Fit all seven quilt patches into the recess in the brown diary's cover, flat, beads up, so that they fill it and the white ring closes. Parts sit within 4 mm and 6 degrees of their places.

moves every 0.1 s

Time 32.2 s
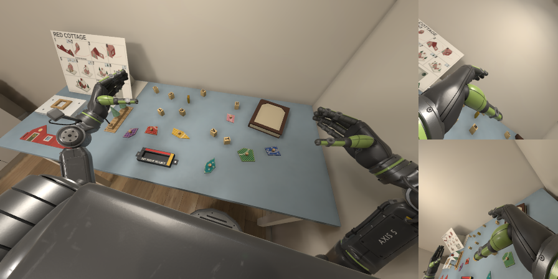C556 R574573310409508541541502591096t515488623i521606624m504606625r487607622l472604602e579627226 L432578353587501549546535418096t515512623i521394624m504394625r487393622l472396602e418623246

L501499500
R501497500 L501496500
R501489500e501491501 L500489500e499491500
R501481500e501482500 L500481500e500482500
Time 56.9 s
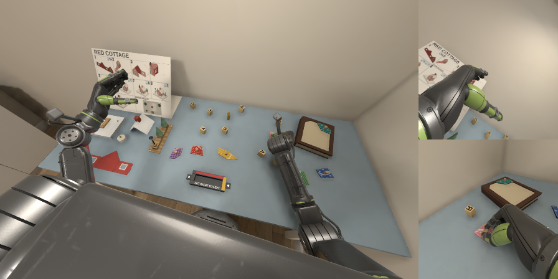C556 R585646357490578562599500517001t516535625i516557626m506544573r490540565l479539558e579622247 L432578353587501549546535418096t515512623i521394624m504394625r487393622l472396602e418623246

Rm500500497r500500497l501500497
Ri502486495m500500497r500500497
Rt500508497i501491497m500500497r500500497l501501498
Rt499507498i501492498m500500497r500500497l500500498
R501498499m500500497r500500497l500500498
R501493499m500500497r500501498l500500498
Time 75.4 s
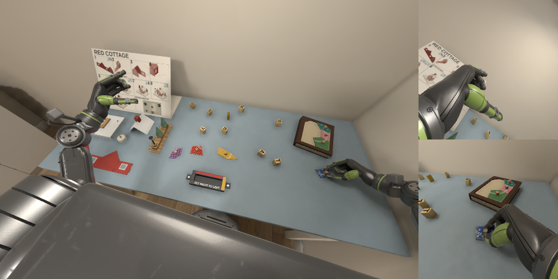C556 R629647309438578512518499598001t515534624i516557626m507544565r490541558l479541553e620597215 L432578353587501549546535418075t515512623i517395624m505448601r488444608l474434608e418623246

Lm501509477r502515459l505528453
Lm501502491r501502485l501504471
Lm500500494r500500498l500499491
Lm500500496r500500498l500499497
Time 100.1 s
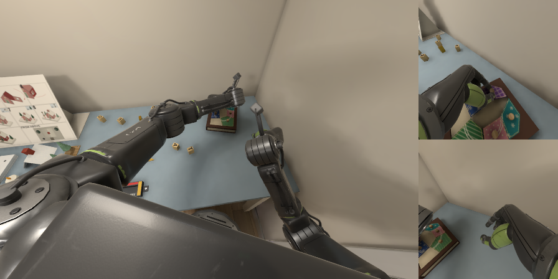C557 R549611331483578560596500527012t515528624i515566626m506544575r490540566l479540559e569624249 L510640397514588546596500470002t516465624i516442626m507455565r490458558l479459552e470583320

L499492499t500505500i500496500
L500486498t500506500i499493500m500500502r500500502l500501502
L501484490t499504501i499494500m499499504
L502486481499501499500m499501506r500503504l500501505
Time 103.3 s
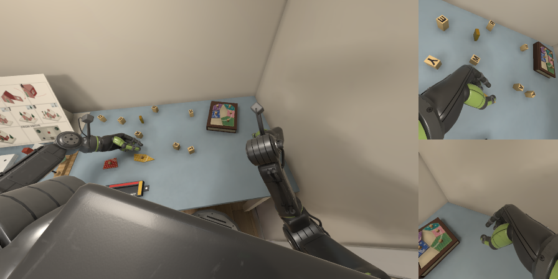C556 R550611332483578560596500527012t515528624i515566626m506544575r490540566l479540559e570624250 L420638329585552491520452414011t515472625i515434626m506456574r490460566l479461560e380583238

L444495479519504516500e519518460
L447491479520505519500e525526464
L455491480519506521500e522520470
L463492482517507521500
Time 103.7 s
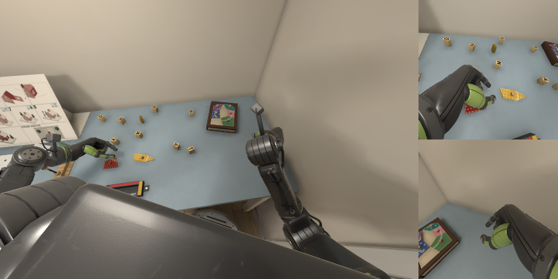C556 R550611332483578560596500527012t515528624i515566626m506544575r490540566l479540559e570624250 L397636321567574504523484404011t515472625i515434626m506456574r490460566l479461560e389591223

L469495485513506516500
L476501488508504510500e511510494
L490512494503502505500e513517501
L503518500e511517504
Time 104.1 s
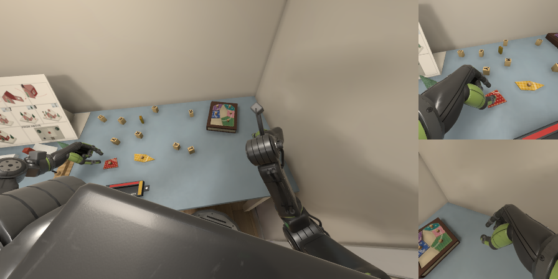C556 R550611332483578561596500527012t515528624i515566626m506544575r490540566l479540559e570624250 L386638316554584510518501402011t515472625i515434626m506456574r490460566l479461560e394595219

L507516502
L505510501
hold
hold
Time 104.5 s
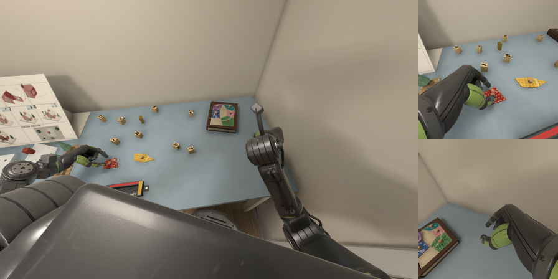C556 R550611332483578561596500527012t515528624i515566626m506544575r490540566l479540559e570624250 L387643316554584510518500402011t515472625i515434626m506456574r490460566l479461560e396598220

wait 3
L502499501
hold
L501499501
hold
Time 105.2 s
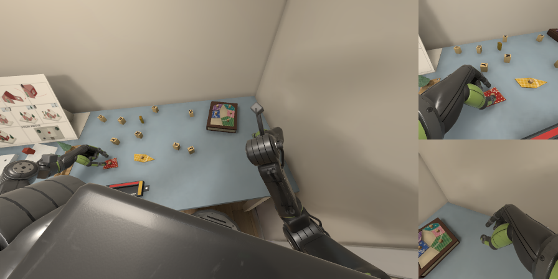C556 R550611332483578561596500527012t515528624i515566626m506544575r490540566l479540559e570624250 L387643316554584510518500402011t515472625i515434626m506456574r490460566l479461560e396598220

hold
L501502499
L501506499
L502511499
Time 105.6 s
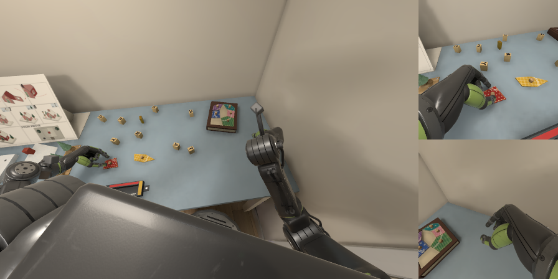C556 R550611332483578561596500527012t515528624i515566626m506544575r490540566l479540559e570624250 L387645316554584510518500402011t515472625i515434626m506456574r490460566l479461560e397599220

L502513499t500494500i500506500
L503511499
L503507500t500494500i500506500
Lt500494500i501506500
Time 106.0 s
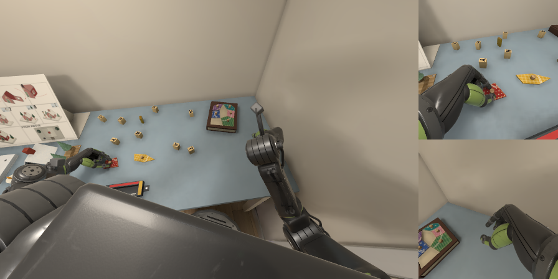C556 R550611332483578561596500527012t515528624i515566626m506544575r490540566l479540559e570624250 L388649316554584510518500402003t516466625i516440626m506456574r490460566l479461560e398601221

Lt499494500i501506500
Lt499499499
Lt499494497i501507497r500500499l500500499
Lt500488495i502511495m500500497r500500497l500500497
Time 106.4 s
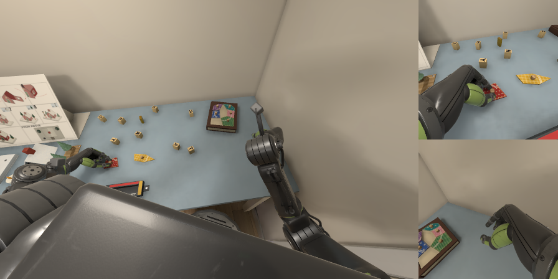C556 R550611332483578561596500527012t515528624i515566626m506544575r490540566l479540559e570624250 L388649316554584510518500402001t517466625i516443626m506456574r490460566l479461559e398601221

Lt500483494i502514494
Lt500484495m500500497r500500497
Lm500500497r500500497l501499498
Lm500500497l501499498
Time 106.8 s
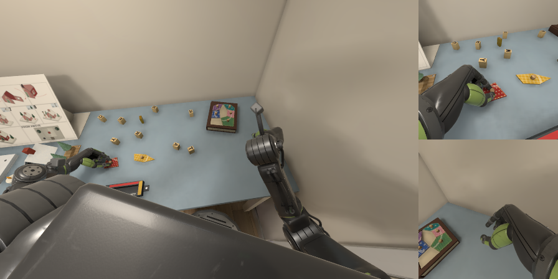C556 R550611332483578561596500527012t515528624i515566626m506544575r490540566l479540559e570624250 L388649316554584510518500402000t517464624i516443625m506456570r490460562l479460556e398601221

Lt500486495m500500497r500500497l501499498
L501500499m500500497r500500497l500500498
L501495499
L502487500500501500500m500500497r500499497l500500498
L505474502t500488496i502512495m500500497l500499498
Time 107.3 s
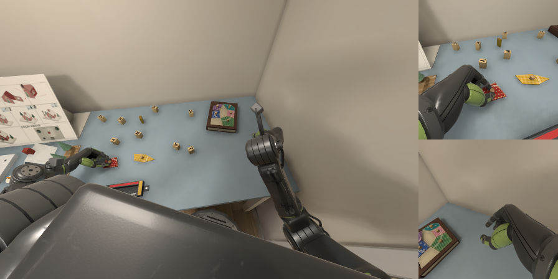C556 R550611332483578561596500527012t515528624i515566626m506544575r490540566l479540559e570624250 L388647316554584510517500402000t516463624i516443625m506456566r490460558l479460553e398600220

L511465504500502500500t500493498i501508497
L526465511500503500500t500495498i501506498r499499499
L541471519500504500500t500493498i501508498r499498500
L551483524500504501500t501494498i501506498r500499500
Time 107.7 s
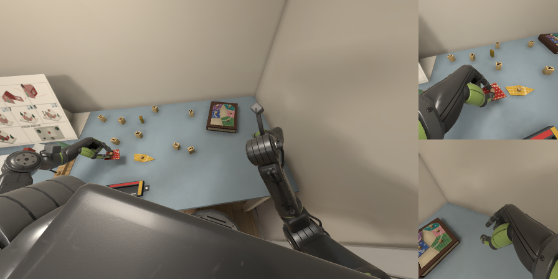C556 R550611332483578561596500527012t515528624i515566626m506544575r490540566l479540559e570624250 L398634321554584508513500401000t515464624i516443625m506456564r490458557l478459552e394596221

L555492526500503500500e491500519
L555497526500503500500m500500501r500500501e492503523
L555498526500503500500t501492498i501507498
L555498525500503500500t501491497i501509497m500499499r500500499
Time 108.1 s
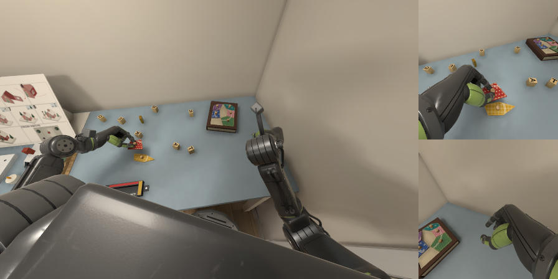C556 R550611332483578560596500527012t515528624i515566626m506544575r490540566l479540559e570624250 L422632332554584504508500400000t516464624i516443625m507456565r490458558l478459552e391597231

L556498525500503500500t501489497i502510497
L556498526501504500500t501489497i502512496r500499498l500500499
L555498526501504500500t501487496i502513495m500500499e510516544
L555498525500503500500t500490496i501509496e517519545
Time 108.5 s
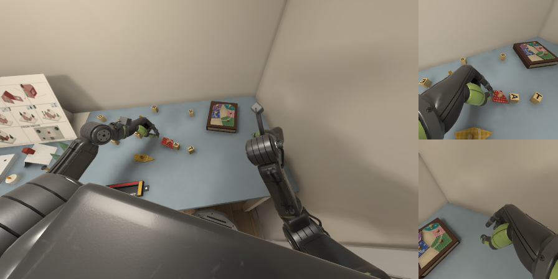C556 R550611332483578561596500527012t515528624i515566626m506544575r490540566l479540559e570624250 L446632343555584501502500400000t516459623i517448624m507455563r490457556l478459551e392603248

L556498525500503500500e523520546
L545498520t499500502i500499502m500502511r500503510l501502509
L523498510t499500502
Lt499499501i500501501
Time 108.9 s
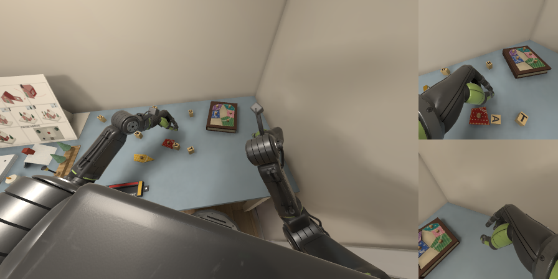C557 R550611332483578560596500527012t515528624i515566626m506544575r490540566l479540559e570624249 L463632351554584499499500400000t515460625i516446626m507457571r490460563l479461557e399609263

Lt500496499i500505499l500500502
Lt501490496i502511496m500499498r500500499l500500498
L501499498500501500500t502486495i503515495m500500497r500500497
L501499499t501495498i501505498m500500497l501500497
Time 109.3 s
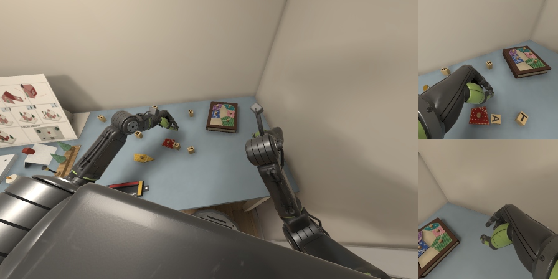C556 R550611332483578560596500527012t515528624i515566626m506544575r490540566l479540559e570624250 L463632351555584499499500400000t515458624i517448626m507456572r490460564l479461558e399609263

Lm500500497r500500497l501499497
Lt500496499i499503499m500500497r500500497
Lt500497499i500499500m500500499r500499499l500500499
Lm500500502r500499502l500500502
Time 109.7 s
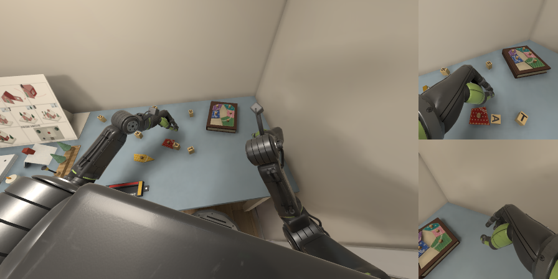C556 R550611332483578560596500527012t515528624i515566626m506544575r490540566l479540559e570624250 L463632351555584499498500400000t515460625i517449625m507457569r490460561l479460555e399609263

Lt501495498i501502499
Lt500496499i500500499m500500503r500500502l500500502
Lt500497499i500499500r500500502
Lm500500502l500501501
Lr500500501
Ll500500501
hold
Lr500500501
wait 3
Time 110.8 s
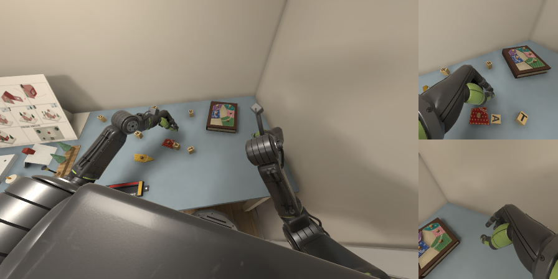C556 R550611332483578560596500527012t515528624i515566626m506544575r490540566l479540559e570624250 L463632351555584499498500400000t515461625i518450625m507457573r490459565l478461559e399609263

hold
hold
hold
hold
Li500498500
hold
hold
hold
hold
hold
hold
hold
hold
Lt500497499
hold
hold
hold
hold
Lr500500499
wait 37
L501498499
Lt500501499i500493501
Lt500509499i499486501m500500501r500500501
L500497498t500513499i498482501l500500501
L498493498t500511500i497484500
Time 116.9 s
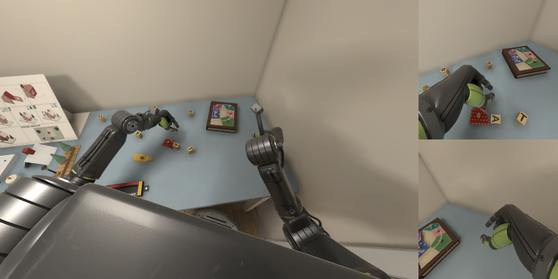C556 R550611332483578560596500527012t515528624i515566626m506544575r490540566l479540559e570624250 L463631351555584499498500400005t515468624i517439627m507457574r490459565l478461559e399609263

L494490497500501500500i498493499
L480490493500505498500t500501500
L467495489500509496500
L463509487499512495500t500499500
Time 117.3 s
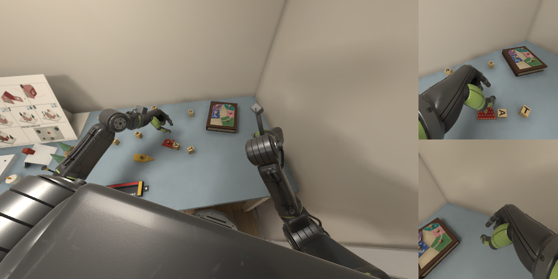C556 R550611332483578560596500527012t515528624i515566626m506544575r490540566l479540559e570624250 L454628349557582495492500400014t515474624i515433626m507457574r490459566l478461560e392603259

L468523487499513494500e493494484
L484529491500511495500
L500527495500508497500
L507520497500505498500t500499500
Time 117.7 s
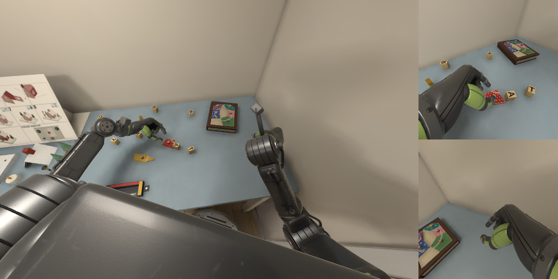C556 R550611332483578560596500527012t515528624i515566626m506544575r490540566l479540559e570624250 L447639345561578486477500403013t515473624i515433626m507457574r490459566l478461560e393603256

L506513498
L503505499500501500500
L501500499
hold
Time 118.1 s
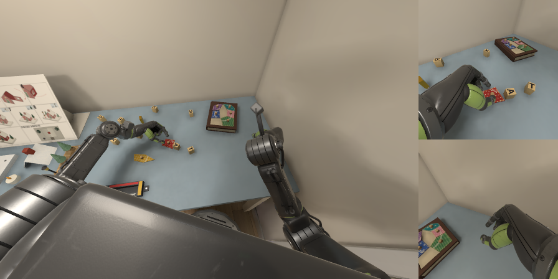C556 R550611332483578560596500527012t515528624i515566626m506544575r490540566l479540559e570624250 L448643344561578484474500403012t515472624i515433626m507457574r490459566l478461560e394605256

hold
hold
hold
L500499498
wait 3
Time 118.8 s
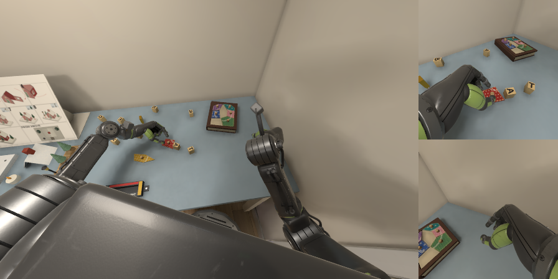C556 R550611332483578560596500527012t515528624i515566626m506544575r490540566l479540559e570624250 L448643344561578484474500403012t515472624i515433626m507457574r490459566l478461560e394605256

L502503499
L503507499
L503511500
L504513500t500497500i500504500
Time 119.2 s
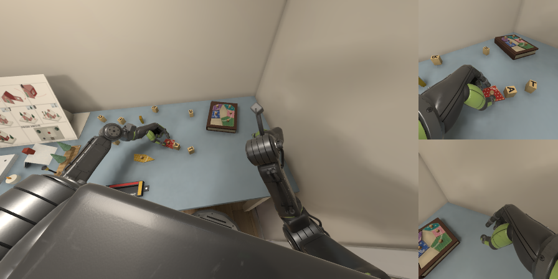C556 R550611332483578560596500527012t515528624i515566626m506544575r490540566l479540559e570624250 L449647344561578484474500403012t515472624i515433626m507457574r490459566l478461560e395606256

L504511499
L503507498t500497500
Lt500497500i500504500
Li501504500
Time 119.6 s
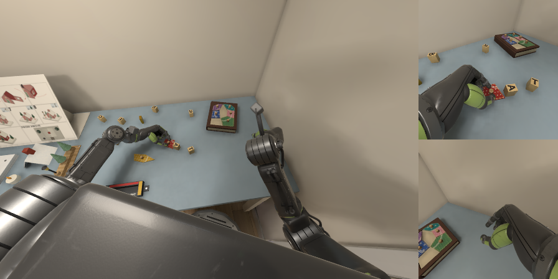C556 R550611332483578560596500527012t515528624i515566626m506544575r490540566l479540559e570624250 L449650344561578484474500403006t515468624i515437626m507457574r490459566l478461560e396608256

Lt500497500i501505500
Lt500497500i501505500
Li500505500
Lt499497500i500500499
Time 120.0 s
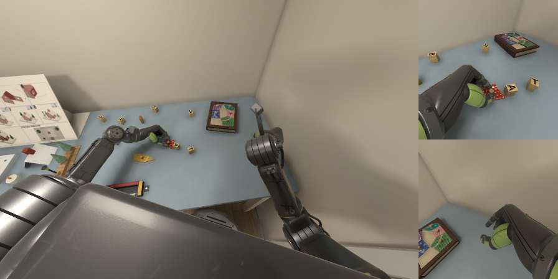C556 R550611332483578560596500527012t515528624i515566626m506544575r490540566l479540559e570624250 L449650344561578484475500403002t516466624i516441626m507457574r490459566l478461560e396608256

Lt499500500i500503499
Lt500495498i501508497m500500499r500500499l501500499
Lt500490497i502514496m500500497r500500497l501500497
Lt500487495i502516494
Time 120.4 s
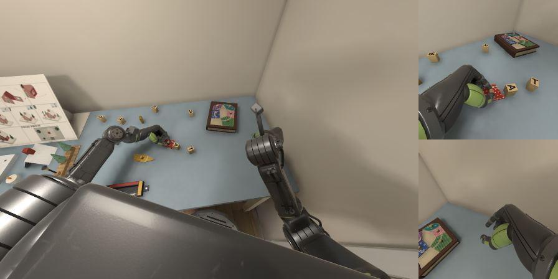C556 R550611332483578560596500527012t515528624i515566626m506544575r490540566l479540559e570624250 L449650344561578484475500403001t516466624i516443625m507457572r490459564l479461558e396608256

L500499500i502514495m500500497r500500497
L499494501t500487496m500500497r500500497l500500498
L498486502t500489497i502511496m500500497l500500498
L496472505t500493498i501507498m500500497r500500497l501500498
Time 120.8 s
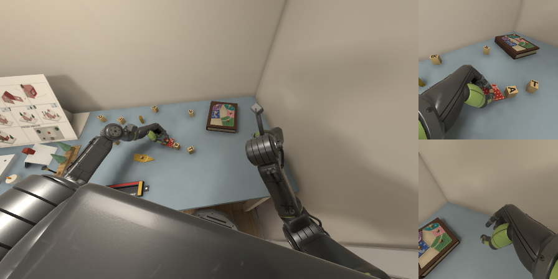C556 R550611332483578560596500527012t515528624i515566626m506544575r490540566l479540559e570624250 L449646345561578484475500403001t515466624i516444625m507456569r490459561l479460555e396607256

L497462508500499500500t500495499i501506499m500500497r500500497l500499498
L511459515500497500500i501506498m500500497l500499498
L529464519500496500500r499499498
L545478521500495500500t501494498m500499498l500499499
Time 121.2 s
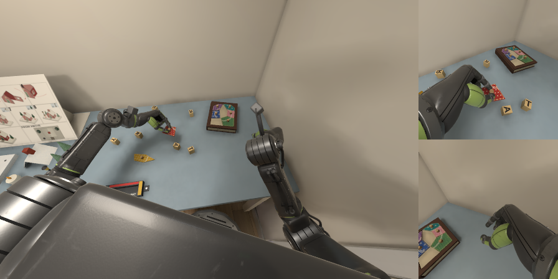C556 R550611332483578560596500527012t515528624i515566626m506544575r490540566l479540559e570624250 L456631352562578487479500402002t515467624i516444625m507456566r490459558l479459553e393603264

L554492521500494500500
L559499520500494500500t501492498r500499500e535522530
L559499520501494500500t500491498i501508498r500499499l500500499e542524529
L559499520501494500500t501490497i502509497m500500499e546521528
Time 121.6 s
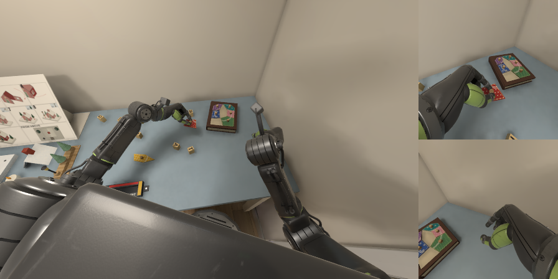C556 R550611332483578560596500527012t515528624i515566626m506544575r490540566l479540559e570624249 L480631362562578491487500401001t515466624i516443626m507455565r490458557l478459552e406610277

L558499519501494500500t501489496i502511496r500499498e549517526
L556501518500495500500t501488496i502513495m500500498
L551505516500495500500t501486495i502514495l500499499
L537510512501496500500i502513495
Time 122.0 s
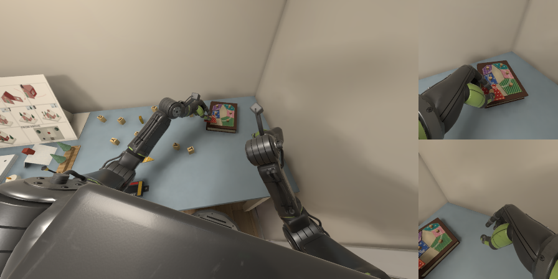C557 R549611332483578560596500527012t515528624i515566626m506544575r490540566l479540559e569624249 L503633370563578496493500400001t515465624i516444625m507455563r490457556l478458551e426616287

L523514507501497500500
L510514503
L503511500t501491497i501509497
L500506499t501494499i501505499
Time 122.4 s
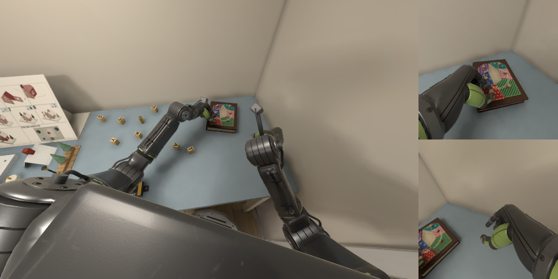C557 R549611331483578560596500527012t515528624i515566626m506544575r490540566l479540559e569624249 L507639372563578497495500400001t515466624i516444626m507455563r490457556l478458551e432618288

Lm500500501r500500501l501501501
Li501506498m500500502
Lt501494498r500500502
hold
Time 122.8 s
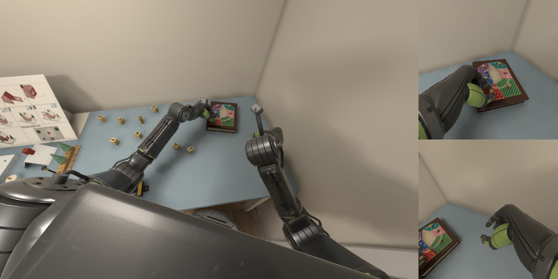C557 R549611332483578560596500527012t515528624i515566626m506544575r490540566l479540559e569624249 L507639372563578497495500400001t516466624i516443626m507455564r490457557l478459552e433618288

L502501501500499500500
L504503503500498500500
L504503503
L503503502500499500500
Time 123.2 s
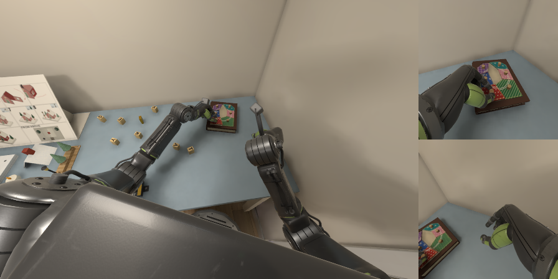C557 R549611332483578560596500527012t515528624i515566626m506544575r490540566l479540559e569624249 L508640373563578498497500400002t516466624i516443626m507455565r490457558l478459552e434618288

L501502500
L501502499
L500502499
L500502499
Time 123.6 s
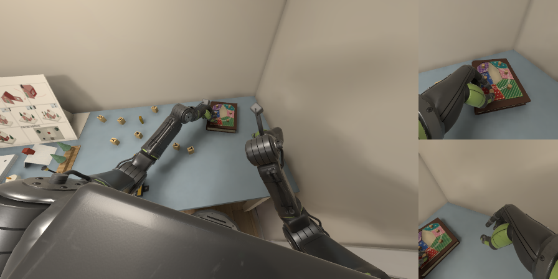C556 R549611332483578560596500527012t515528624i515566626m506544575r490540566l479540559e570624249 L508642373563578499498500400002t516466624i516443626m507455565r490457558l478459552e435619288

L500502499
L500502499
L500501498
L500501498
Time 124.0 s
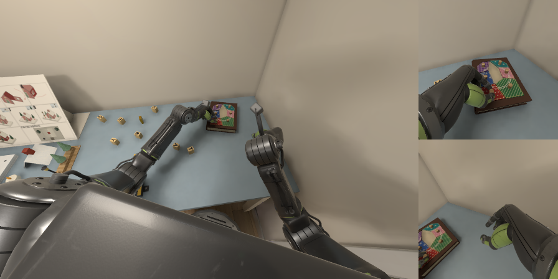C557 R549611332483578560596500527012t515528624i515566626m506544575r490540566l479540559e569624249 L508643373563578499498500400001t516466624i516443626m507455565r490457558l478459552e435619288

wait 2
Lt500495499i501505499
L500499499t500498500i500502500
Lt500501500i500499500
L500498499t500503500i499497500
L499495499t500505500i499495500
L498489500t500507500i499491499m500500502r500502503l500501503
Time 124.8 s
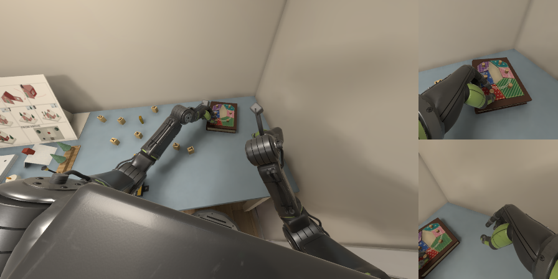C557 R549611332483578560596500527012t515528624i515566626m506544575r490540566l479540559e569624249 L508642373563578498498500400006t516469624i516440626m507455565r490457558l478459552e435619287

L495479504500498500500t499503500i499493499m500501507r500502504
L494474510499496500500i500496500r500500504
L497480522497494501500m499499504r500500504l500500502
L502490534496493501500i500501500m499500502
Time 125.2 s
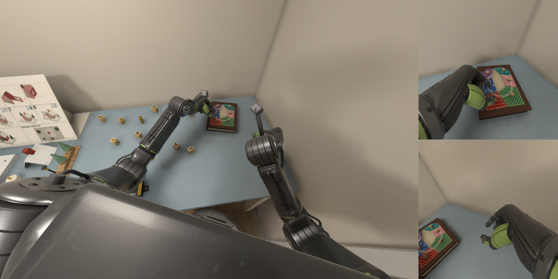C556 R549611332483578561596500527012t515528624i515566626m506544575r490540566l479540559e570624250 L506634379563578500503498400012t515472624i515433626m507456571r490459562l478460555e436616293

L506495541496492501500m499500502l500500502
L507498540497492501500m500500502r500500502
L507506533497492501500m500500502l500500502
L507513524498493501500r500501501
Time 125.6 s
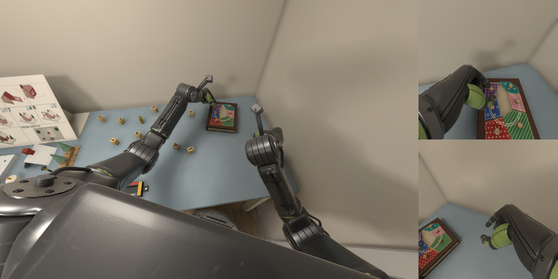C557 R549611331483578560596500527012t515528624i515566626m506544575r490540566l479540559e569624249 L508635395562579503514492401012t515472624i515434625m506456573r490459565l478460557e446609303

L507516513499496501500r500501501
L506515504t500495500i500505500l501501502
L504511500
L502507499
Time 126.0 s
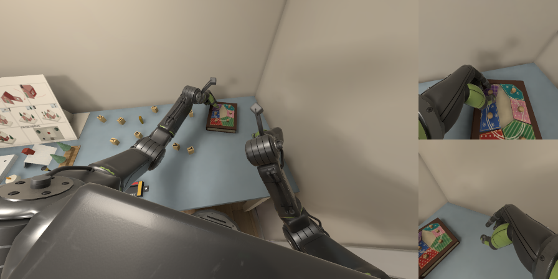C557 R549611331483578560596500527012t515528624i515566626m506544575r490540566l479540559e569624249 L510641399561579504518491402007t515469624i515438625m506456574r490460566l479461559e451608305

L501503498t500496500i501505500
Lt500496500i501505500
Li501505500
Lt500499499i500502499
